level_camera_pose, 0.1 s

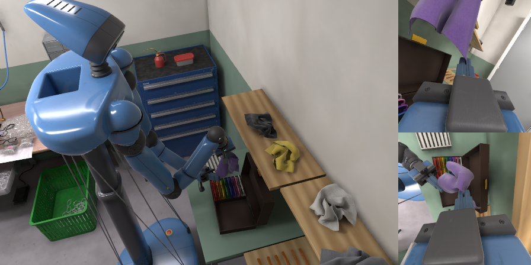R 45 1057 1027, 23 92 32, 93 -31 22, 2. L -13 1221 1023, 70 -39 -60, -71 -32 -63, 2. Base. Camera 1463, -6 66 75, 100 9 0
R511764507523592532593469522002 L497805506570461440429468437002 B500500500

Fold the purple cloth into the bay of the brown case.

R511765506523591534593469521000 L495804508572467439431468435000
